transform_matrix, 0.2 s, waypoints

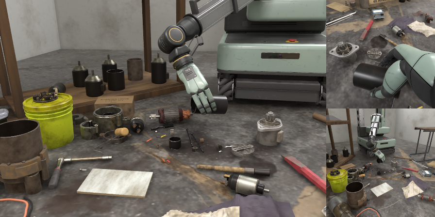R 597 -239 116, -36 34 -87, 89 39 -22, 55, tips 15 9 125, 21 79 126, 3 80 126, -13 79 122. Camera 1528 -153 430, -91 -23 -34, -24 97 -2
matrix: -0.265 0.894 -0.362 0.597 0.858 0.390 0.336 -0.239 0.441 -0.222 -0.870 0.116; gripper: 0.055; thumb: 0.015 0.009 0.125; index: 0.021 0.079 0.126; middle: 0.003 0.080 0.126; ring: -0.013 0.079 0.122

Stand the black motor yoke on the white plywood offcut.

matrix: -0.325 0.905 -0.275 0.638 0.906 0.381 0.185 -0.262 0.273 -0.189 -0.943 0.120; gripper: 0.040; thumb: 0.016 0.045 0.117; index: 0.021 0.058 0.122; middle: 0.004 0.067 0.123; ring: -0.012 0.074 0.120
